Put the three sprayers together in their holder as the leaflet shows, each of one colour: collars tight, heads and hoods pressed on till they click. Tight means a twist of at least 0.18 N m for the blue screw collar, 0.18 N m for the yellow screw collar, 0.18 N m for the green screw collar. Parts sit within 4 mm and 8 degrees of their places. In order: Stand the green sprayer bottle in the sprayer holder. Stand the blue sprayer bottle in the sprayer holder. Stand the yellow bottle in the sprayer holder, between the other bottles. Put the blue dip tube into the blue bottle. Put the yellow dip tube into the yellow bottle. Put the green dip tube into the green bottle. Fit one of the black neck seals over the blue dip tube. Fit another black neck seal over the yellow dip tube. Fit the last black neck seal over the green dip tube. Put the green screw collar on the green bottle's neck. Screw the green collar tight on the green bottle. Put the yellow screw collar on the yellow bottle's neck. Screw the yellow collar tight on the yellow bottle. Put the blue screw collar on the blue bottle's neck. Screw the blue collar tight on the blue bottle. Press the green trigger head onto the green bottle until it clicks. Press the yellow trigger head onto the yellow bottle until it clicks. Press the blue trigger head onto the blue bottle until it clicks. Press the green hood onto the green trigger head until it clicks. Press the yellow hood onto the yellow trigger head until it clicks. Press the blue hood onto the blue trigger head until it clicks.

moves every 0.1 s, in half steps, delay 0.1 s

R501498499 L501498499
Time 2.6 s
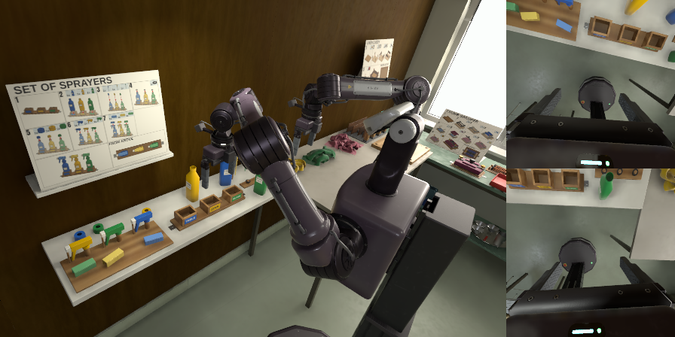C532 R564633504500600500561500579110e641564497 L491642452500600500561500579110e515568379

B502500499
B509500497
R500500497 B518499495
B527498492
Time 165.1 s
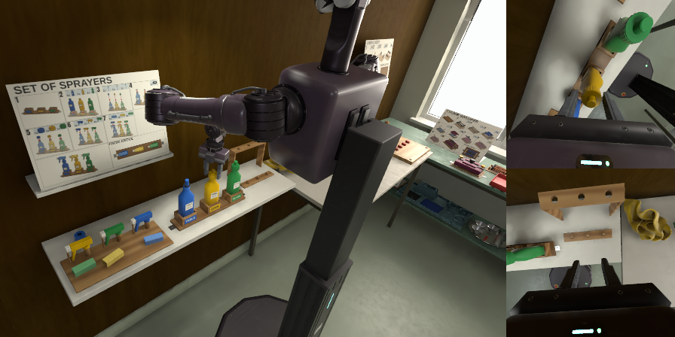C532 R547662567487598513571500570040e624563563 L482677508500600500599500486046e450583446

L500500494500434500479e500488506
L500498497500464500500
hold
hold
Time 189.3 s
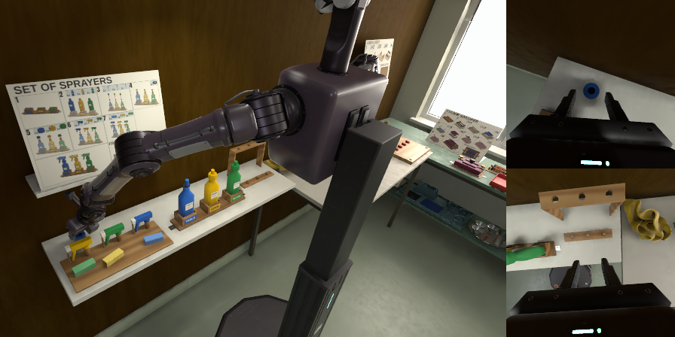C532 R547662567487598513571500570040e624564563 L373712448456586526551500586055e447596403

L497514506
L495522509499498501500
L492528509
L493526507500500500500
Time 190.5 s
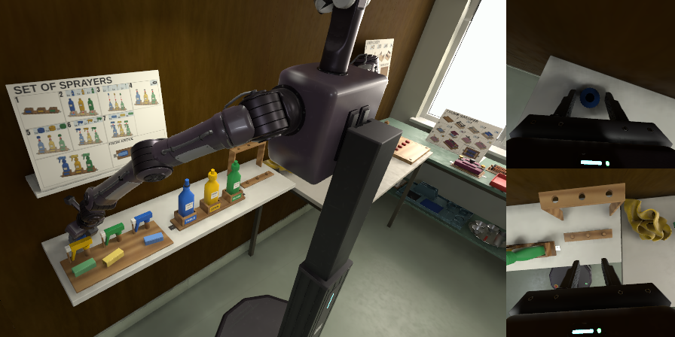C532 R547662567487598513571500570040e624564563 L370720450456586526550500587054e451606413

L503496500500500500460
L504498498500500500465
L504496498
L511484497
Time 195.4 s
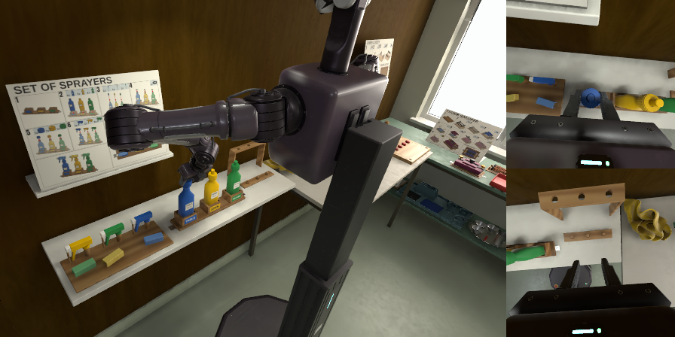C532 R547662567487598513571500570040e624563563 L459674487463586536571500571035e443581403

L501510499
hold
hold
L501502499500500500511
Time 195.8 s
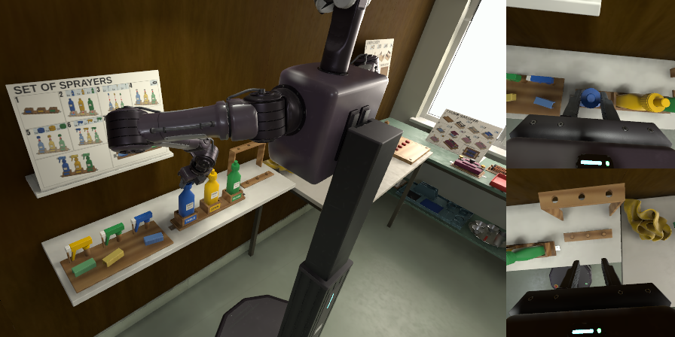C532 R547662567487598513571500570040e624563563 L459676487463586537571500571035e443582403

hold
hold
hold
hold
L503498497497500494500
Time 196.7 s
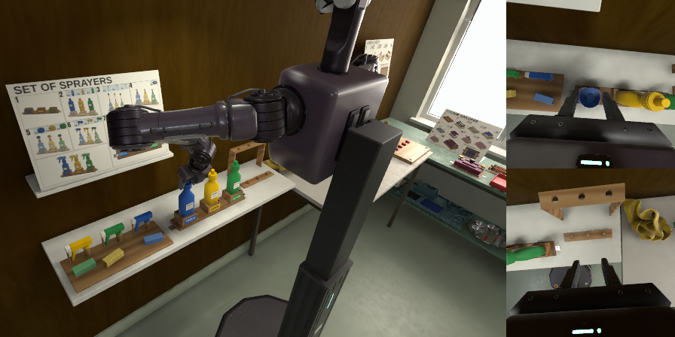C532 R547662567487598513571500570040e624563563 L460677487473592528571499570046e442581408

L501498496464500468500e497488560
L504498496467500468500
L504498496470500470500
L503500494476500478500
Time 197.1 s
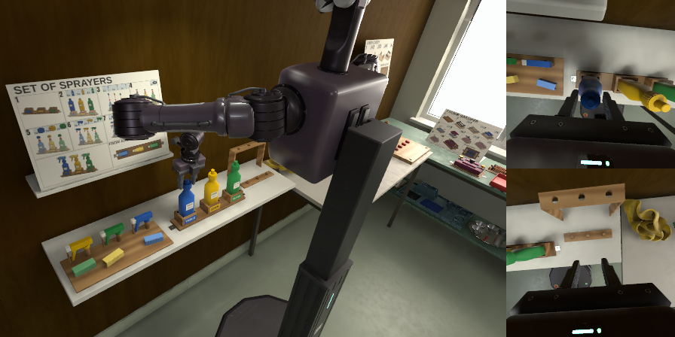C532 R547662567487598513571500570040e624563563 L460677486497600504571500570046e442580419

L501498496485500487479
L503498497493500493500
hold
hold
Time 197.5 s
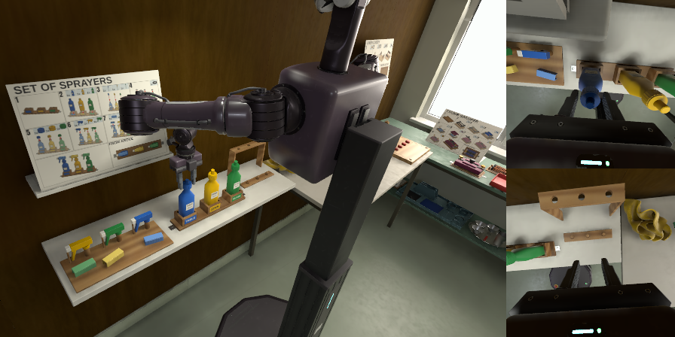C532 R547662567487598513571500570040e624563563 L460677486506600494571500570040e443580423

L500500497
hold
hold
hold
L500500497501524499500
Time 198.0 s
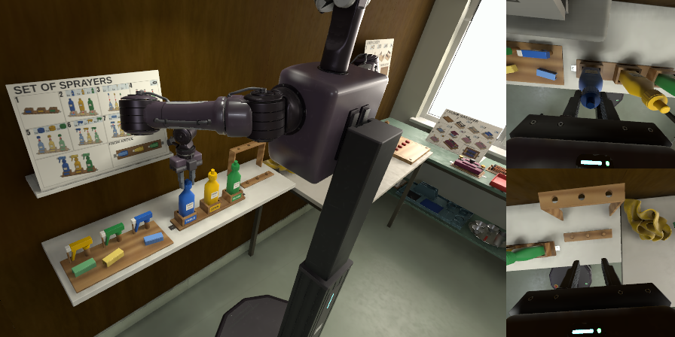C532 R547662567487598513571500570040e624563563 L460677486506600494571500570035e443580423

L500500497501552499500
L500500497501580501500e499482518
L501500496501598501500
L500500497500606500500
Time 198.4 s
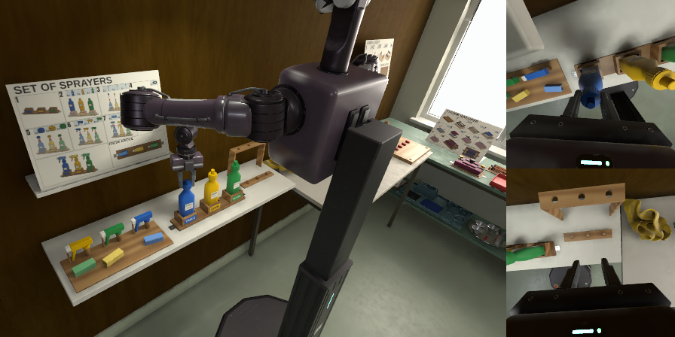C532 R547662567487598513571500570040e624564563 L460677486502600492598499522035e443577426

L500500497500608500500e502482521
L500500497501608501500
L500500497501606501500
L500500497500606500500e501478511
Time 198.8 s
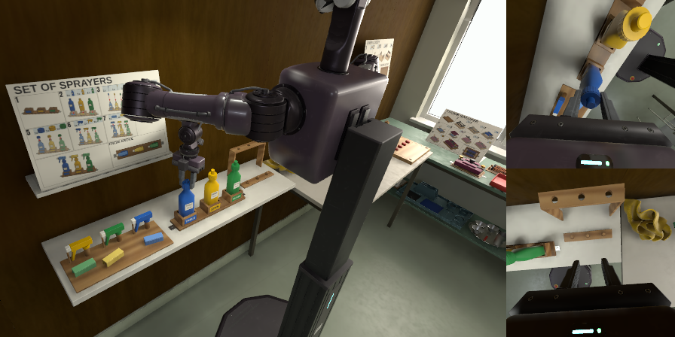C532 R547662567487598513571500570040e624563563 L460677486496600493583500444035e443573429

L500500497500608500500
L500500497501608499500
L499500499501608499500e499476499
L501500499500608500500
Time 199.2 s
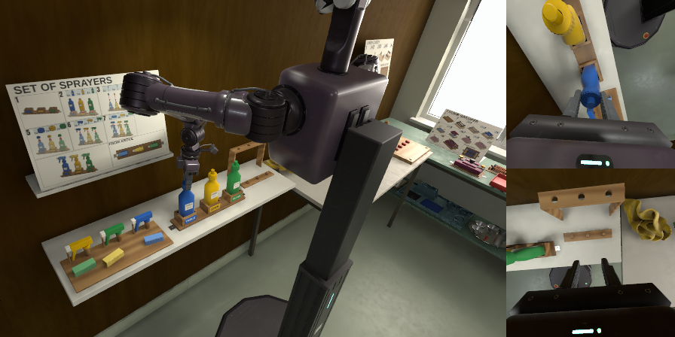C532 R547662567487598513571500570040e624564563 L460677486493600498516500401035e443568429

L501500499500608500500
L501500499501608499500e496496483
L500500497501606499500
L500500497501606499500e496504480
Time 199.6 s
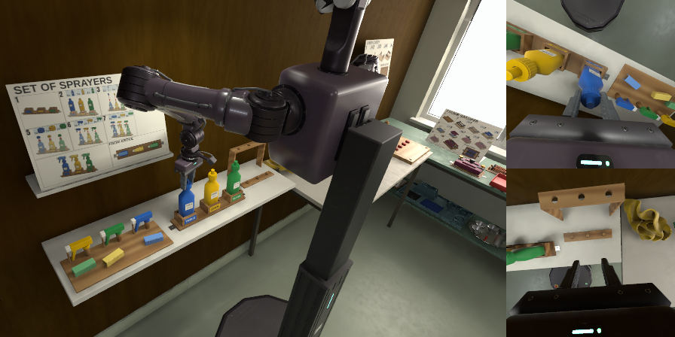C532 R547662567487598513571500570040e624563563 L460677486494600505431500427035e442565426

L501500499501608499500e496508483
L501500499500608500500e496510483
L501500499500608500500
L501500499501608499500e498504493
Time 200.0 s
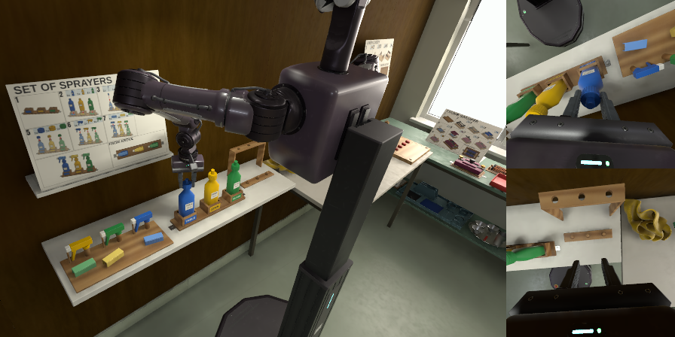C532 R547662567487598513571500570040e623563563 L460677486499600507400500490035e442566423

L501500499501604499500
L503500497500588500500e499506501
L503500497500566500500
L500500497500536500500
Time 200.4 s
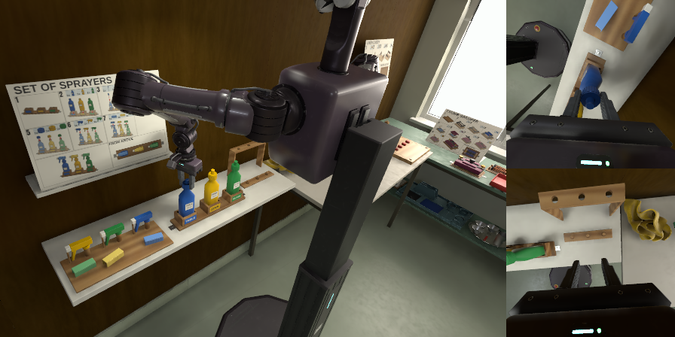C532 R547662567487598513571500570040e624563563 L460677486504600506417500556035e441566422

hold
hold
L501500499500500500511
hold
hold
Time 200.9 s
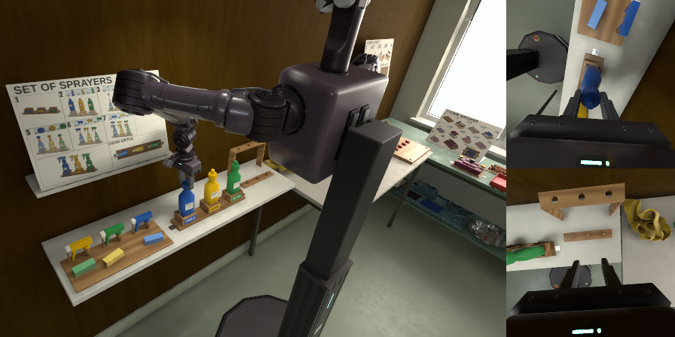C532 R547662567487598513571500570040e624563563 L460677486505600506418500558035e441566422

hold
L501498496500496500500
L501498496500474500500
L500498497500448500500
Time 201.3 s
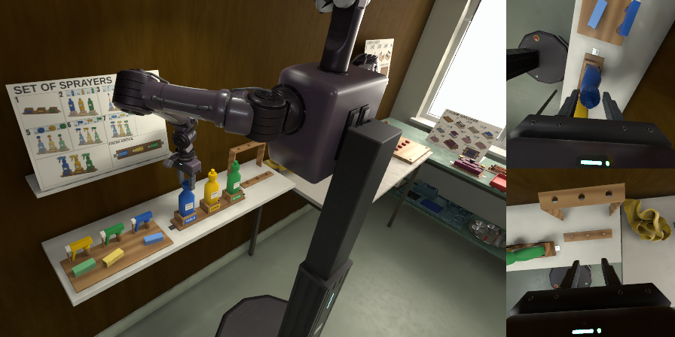C532 R547662567487598513571500570040e624563563 L460677486505600506416500555046e441567422

L500498497500422500500
L500500497500404500500
L500500497500394500500
L501500499500392500500
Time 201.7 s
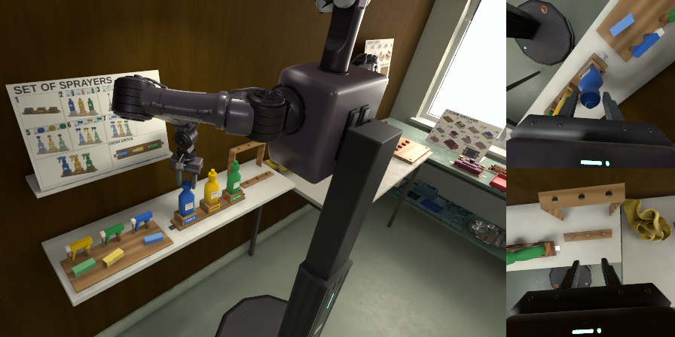C532 R547662567487598513571500570040e624563563 L460678486500600507400501495046e441571419

L501500499500392500500
L500498497499392501500
L500498497499394501500e502514515
L500500497500392500500
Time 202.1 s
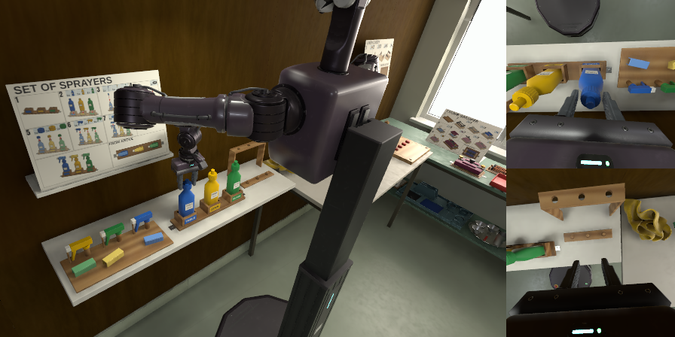C532 R547662567487598513571500570040e624563563 L460677486495600505435500424046e442576420

L500500497500392500500
L500498497499392501500
L501498496499392501500e505516521
L503500497500392500500e503496524
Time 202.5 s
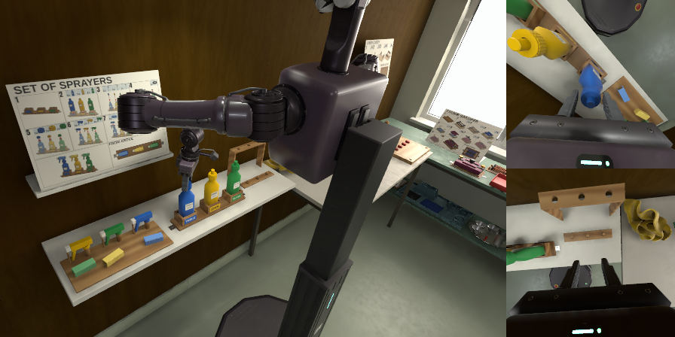C532 R547662567487598513571500570040e624563563 L460677486493600498522500402046e443580423

L501500499500392500500e501484525
L501498499500394500500e502490521
L501498496500392500500e502498513
L501500496500392500500e502500510
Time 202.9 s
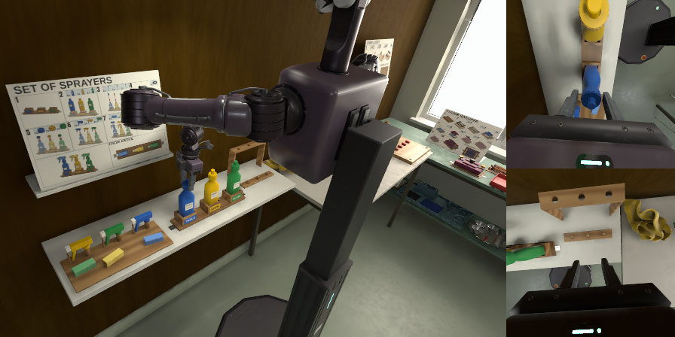C532 R547662567487598513571500570040e624563563 L460677486496600494580500440046e443578427

L500500497500392500500
L500498497500392500500e501510499
L501498496499392499500e498496496
L501498499500396500500
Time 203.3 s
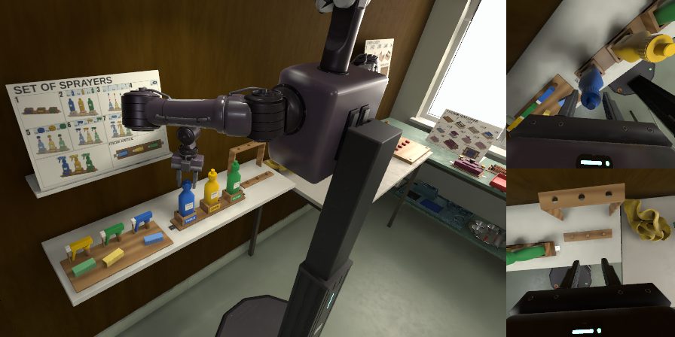C532 R547662567487598513571500570040e624563563 L460678486502600492598500518046e443578426

L501498499500414500500
L501500496500436500479e500506492
L500500497500464500500
hold
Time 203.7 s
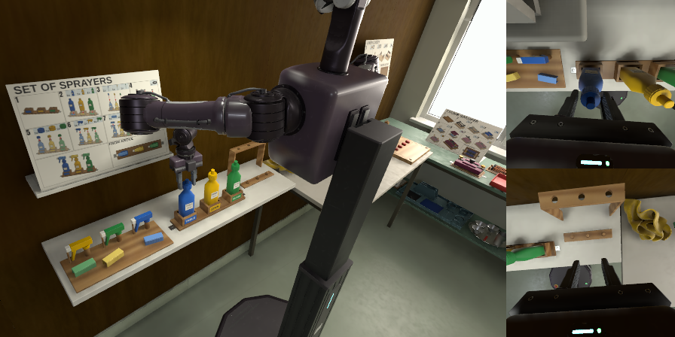C532 R547662567487598513571500570040e624564563 L460678486506600494572500569046e443580424

hold
hold
hold
L501498499500504500500
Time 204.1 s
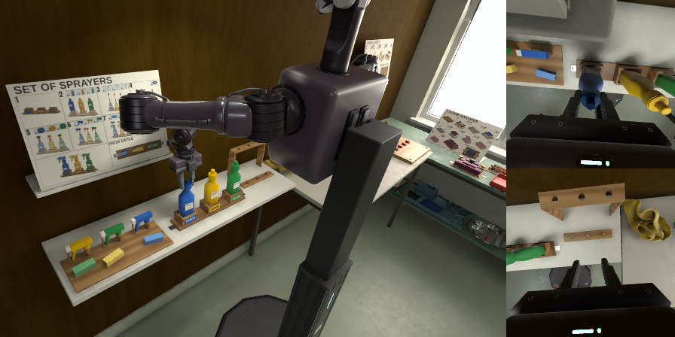C532 R547662567487598513571500570040e624563563 L460678486506600494571500571035e443580424

L501498499500526500500
L500500497500550500500
L500500497500578500500
L500498497501598499500
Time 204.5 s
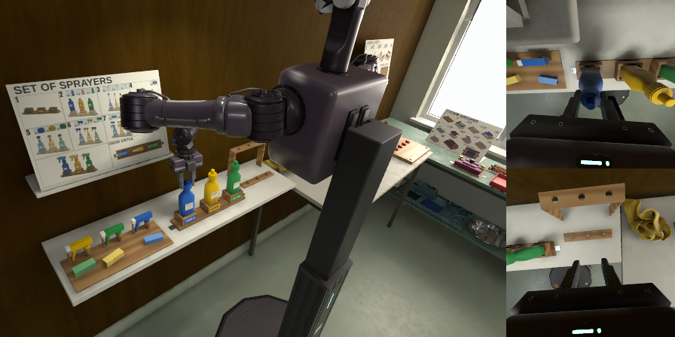C532 R547662567487598513571500570040e624563563 L460678486504600492591500541035e443578426

L500498497501604499500e501478520
L500500497501608501500
L501500499501608501500
L501500499500608500500
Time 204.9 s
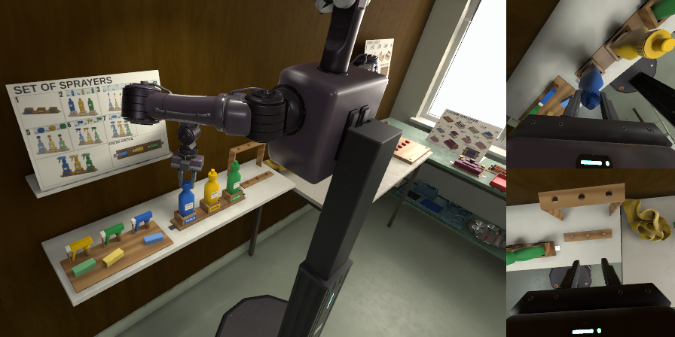C532 R547662567487598513571500570040e624563563 L460678486498600492596500472035e443574429

L500500497501608499500e500476508
L500498497501608499500
L500498497501606499500
L501500499500606500500
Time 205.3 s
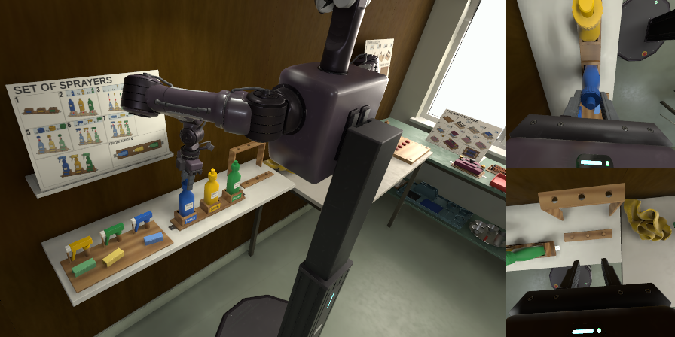C532 R547662567487598513571500570040e624563563 L460678486493600496545500411035e443569429

L501500499500608500500e500478500
L501500499501608499500e497486492
L500500497501608499500
L500500497501608499500e495502482
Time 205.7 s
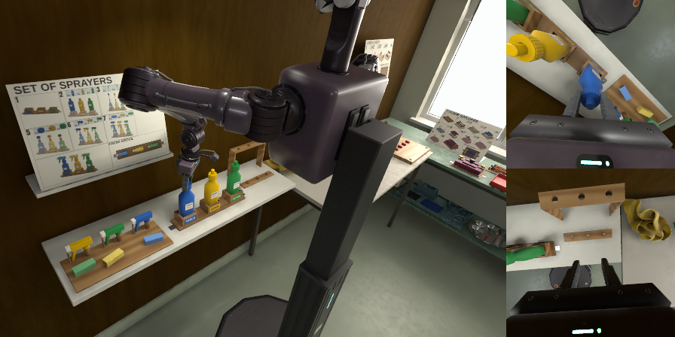C532 R547662567487598513571500570040e624563563 L460678486493600502466500406035e442566427

L500500497500608500500e496506478
L501500499500608500500e496508483
L501500499500606500500
L501500499500608500500e498502490
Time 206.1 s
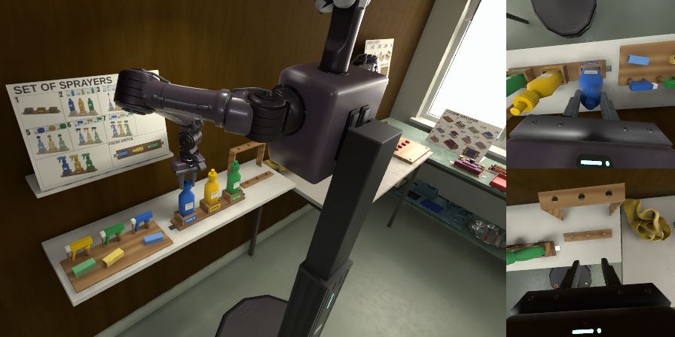C532 R547662567487598513571500570040e624563563 L460678486497600507408500461035e442566423

L501500496500608500500e498506493
L501500496500604500500
L500500497500588500500e499504501
L500500497500566500500
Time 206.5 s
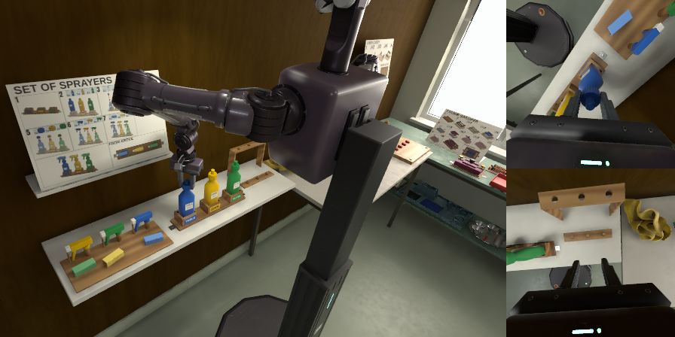C532 R547662567487598513571500570040e624563563 L460678486503600507407500537035e441567422

L500498497500536500500
hold
L501498499
hold
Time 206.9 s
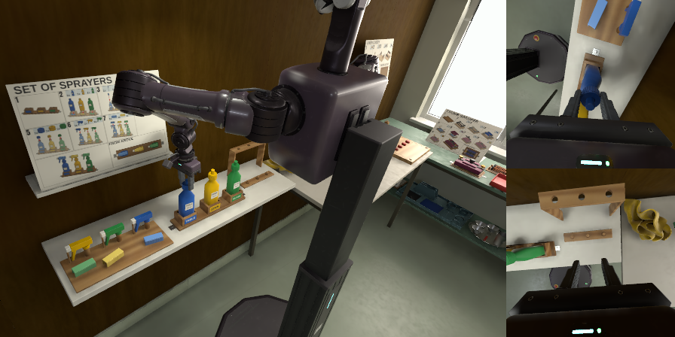C532 R547662567487598513571500570040e624564563 L460678486505600506418501557035e441566422

hold
hold
L500498497500500500511
hold
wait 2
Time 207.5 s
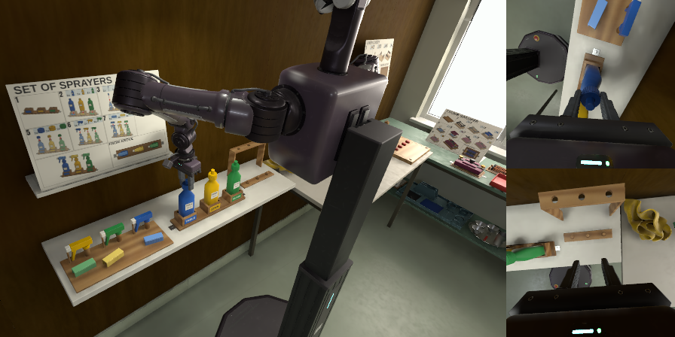C532 R547662567487598513571500570040e624564563 L460678486505600506418501557045e441566422

hold
L503500497
L503500497500486500500
L501500499500462500500
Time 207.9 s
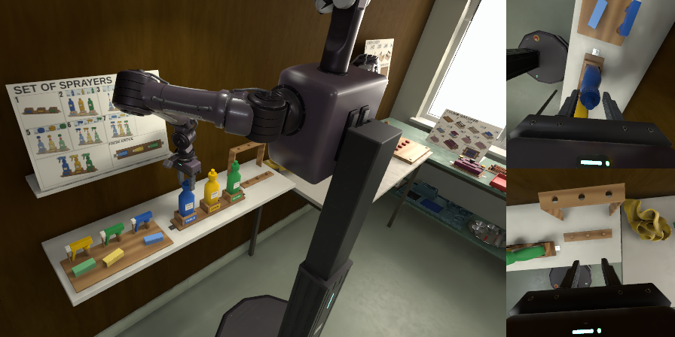C532 R547662567487598513571500570040e624564563 L460678486505600506416501554046e441567422

L500498497500436500500
L500498497500412500500
L500500497500398500500
L500500497500392500500
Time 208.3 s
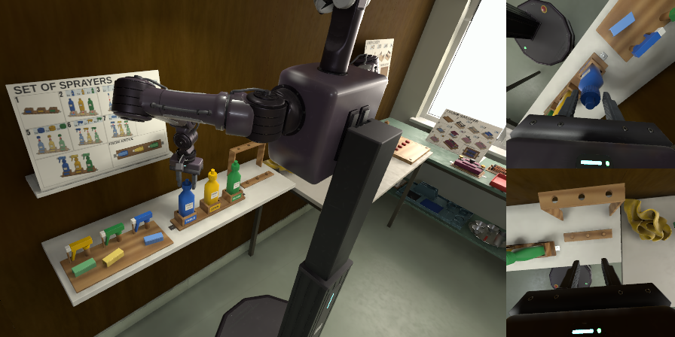C532 R547662567487598513571500570040e624564563 L460678486500600508401501485046e441571419

L501500499500392500500
L501498499499392501500e502516513
L500498497499392501500
L500500497500392500500
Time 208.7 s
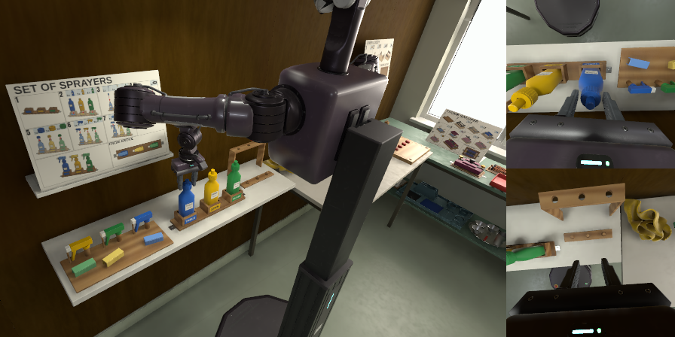C532 R547662567487598513571500570040e624563563 L460678486494600504444500417046e442575420

L501500496500394500500
L500498497500394500500e505518518
L500500497500392500500
L501500499499392501500e505514521
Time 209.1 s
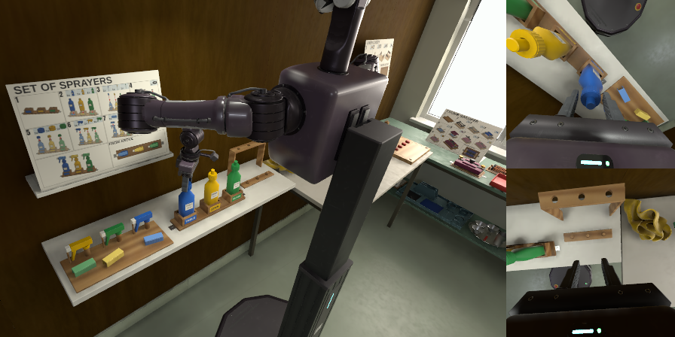C532 R547662567487598513571500570040e624563563 L460678486493600499511500401046e443580423

L501500496499392501500e503496524
L503498497500392500500e501484525
L500498497500392500500e502494518
L500498497500392500500
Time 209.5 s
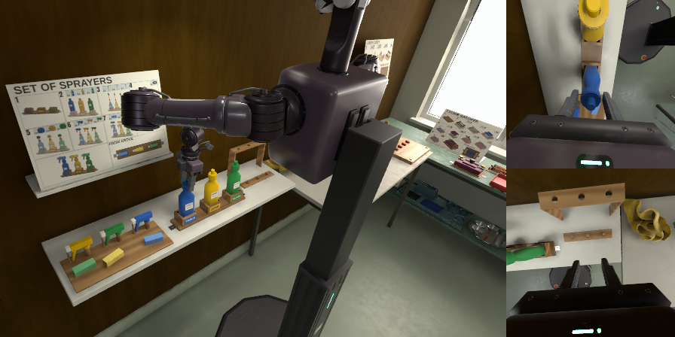C532 R547662567487598513571500570040e624563563 L460678486495600494580500441046e443579426

L501498496500392500500e502498510
L501498496500392500500
L501498499500394500500
L501500496500394500500e500504494
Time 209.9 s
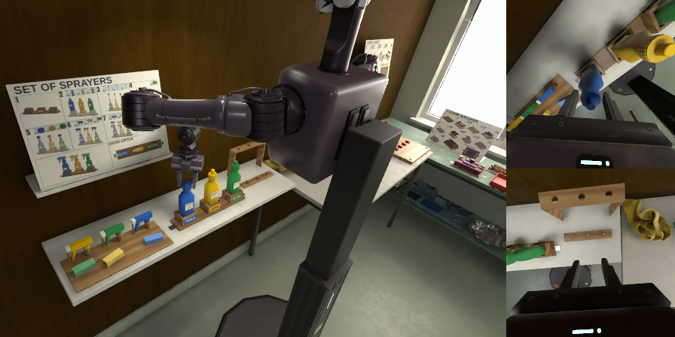C532 R547662567487598513571500570040e624563563 L460678486502600492596500528046e443580426

L500500497500404500500e498494496
L501498499500422500500
L503500497500450500479
L500498497500478500500
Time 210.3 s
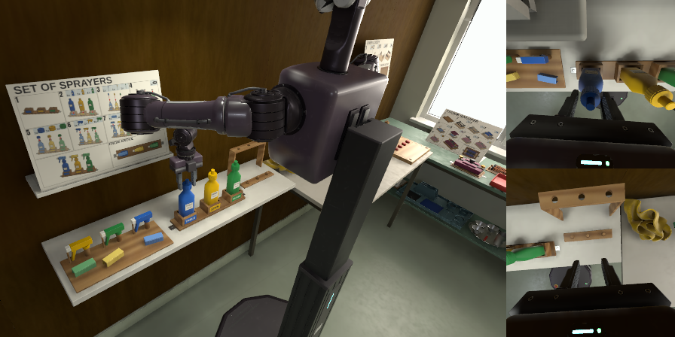C532 R547662567487598513571500570040e624563563 L460678486505600494572500569046e443580424

hold
L501500499
hold
hold
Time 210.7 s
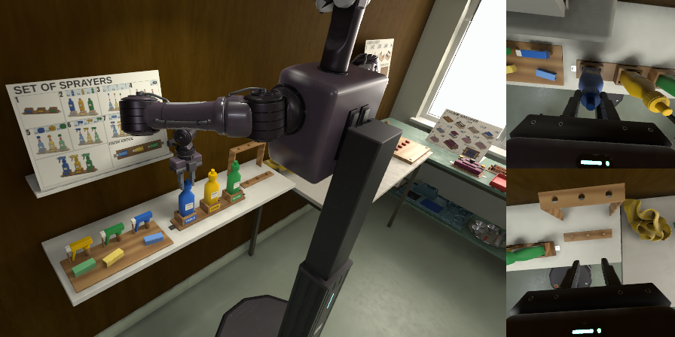C532 R547662567487598513571500570040e624563563 L460678486506600494571500571035e443581424

hold
hold
L501500496501514499500
L501500496501538499500
L501500499500564500500e499482518
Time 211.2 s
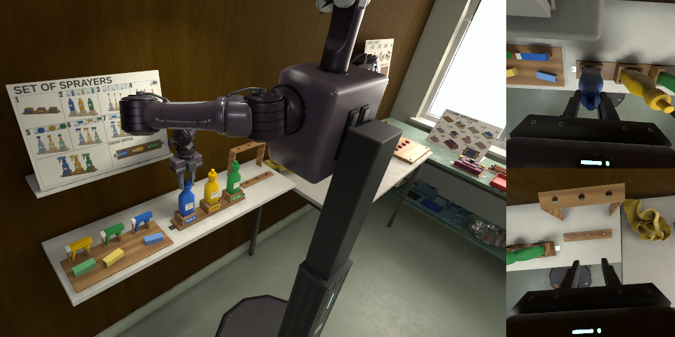C532 R547662567487598513571500570040e624563563 L460678486505600493583500556035e443580424

L501500499500588500500
L500500497500602500500
L500500497501608499500
L500500497501608499500e501478514
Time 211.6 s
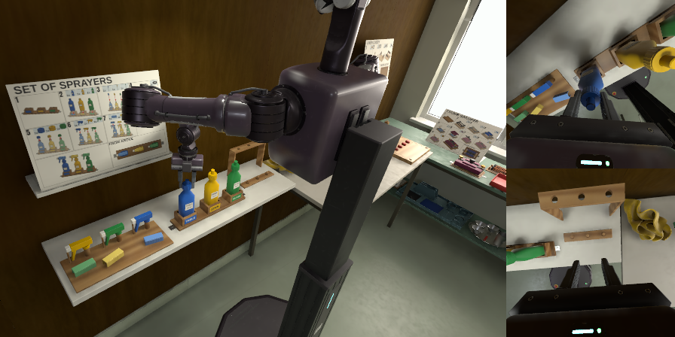C532 R547662567487598513571500570040e624564563 L460678486499600492600500492035e443576428

L500500497500608500500
L500500497500608500500
L500500497500606500500e500476508
L500500497500606500500
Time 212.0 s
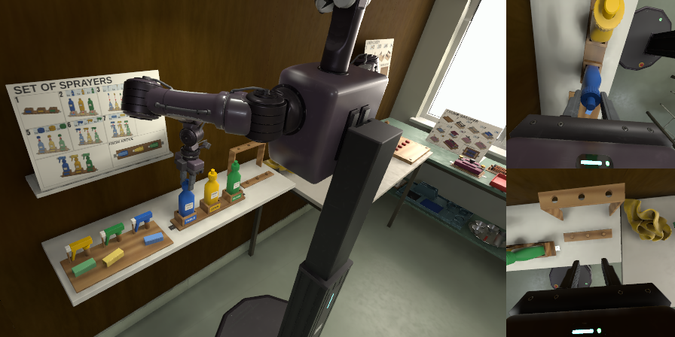C532 R547662567487598513571500570040e624563563 L460678486494600495562500422035e443571430

L500500497500608500500
L500500497500608500500
L500500497500608500500
Re496500502 L499500499499608499500e498494490
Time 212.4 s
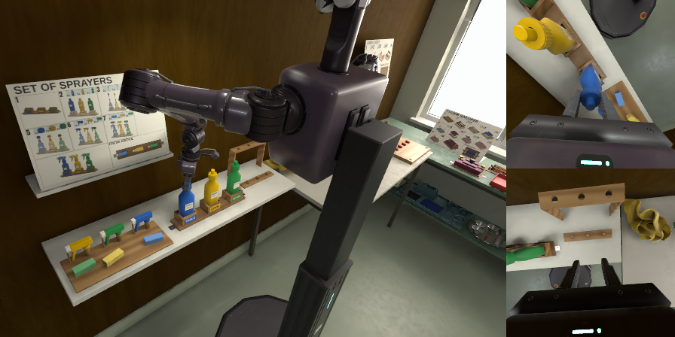C532 R547662567487598513571500570040e624563563 L460678486492600501485500401035e442567428

L500500497500608500500e495502485
L500500497500608500500e495504482
L500500497500608500500e495504485
L500500497500606500500e496504486
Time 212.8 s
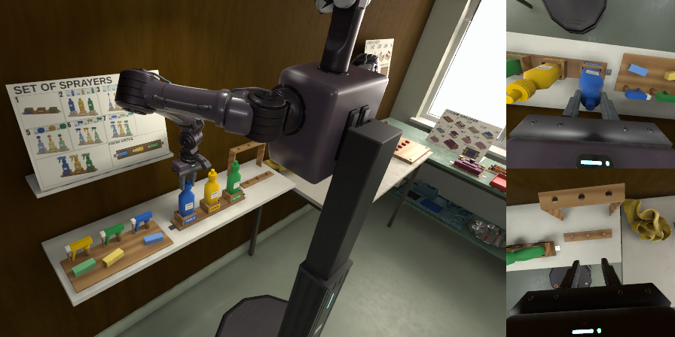C532 R547662567487598513571500570040e624563563 L460678486496600506418500443035e442567424

L501500499500608500500e498502490
L501500499500608500500e498502496
L501500499500608500500
L501500499500598500500e499502501
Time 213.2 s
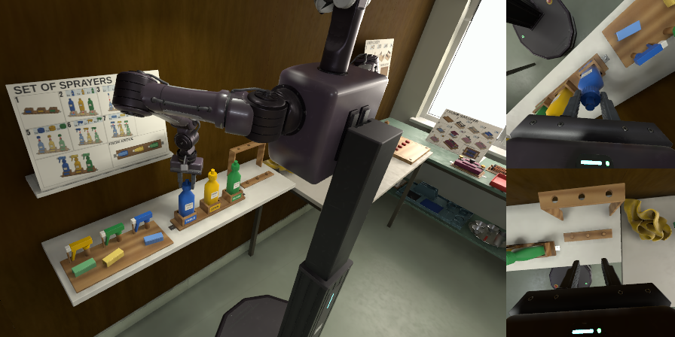C532 R547662567487598513571500570040e624563563 L460678486502600507402500520035e442566422

L501498499500580500500
L501498496501554499500
L500498497501526499500
hold
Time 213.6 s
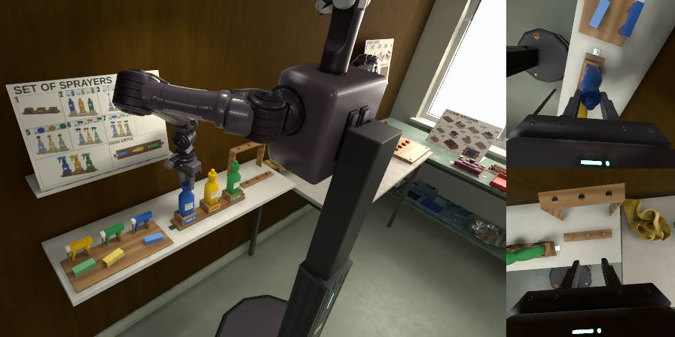C532 R547662567487598513571500570040e624564563 L460678486505600506417501556035e442566422

hold
L500500497500488500500
L500500497500476500518
L500500497500482500500
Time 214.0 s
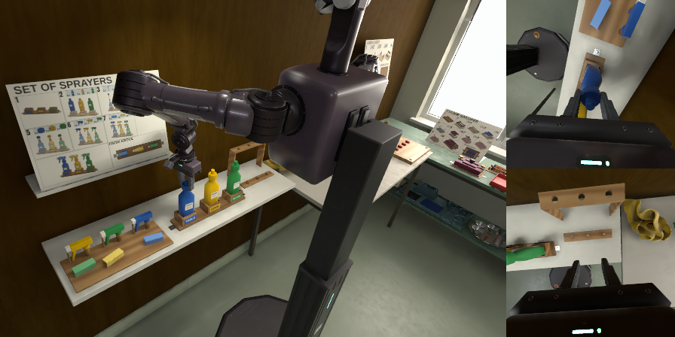C532 R547662567487598513571500570040e624564563 L460678486505600507412501547034e441567422

hold
L503500497500498500500
L501498499
hold
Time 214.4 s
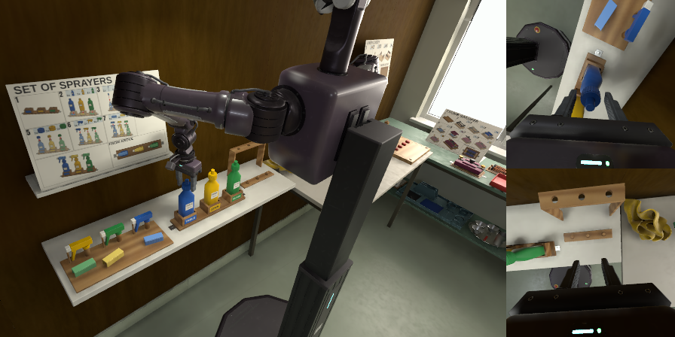C532 R547662567487598513571500570040e624564563 L460679486504600507411501546053e441567422

L501496499
L501484499
L500466494500496500500
L492446482499476501500
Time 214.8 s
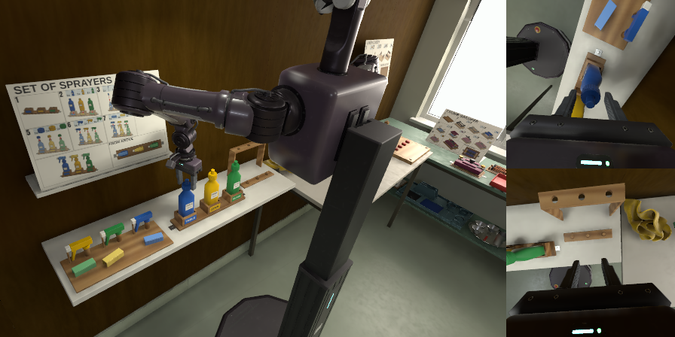C532 R547662567487598513571500570040e624564563 L460675486504600507411501545053e441566420

L486436468496452502500
L478448453493430499500
L470466441491412498485
L463484431490404496500
